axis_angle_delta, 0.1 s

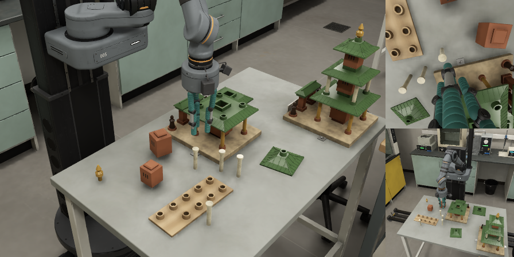R 518 25 136, 0 0 -100, -86 -51 0, 31. Camera 1225 -765 856, -56 60 -57, 73 68 0

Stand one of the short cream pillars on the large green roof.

position: 0.7 -2.1 -2.5; rotation: -0.57 -0.82 0.06 0.4
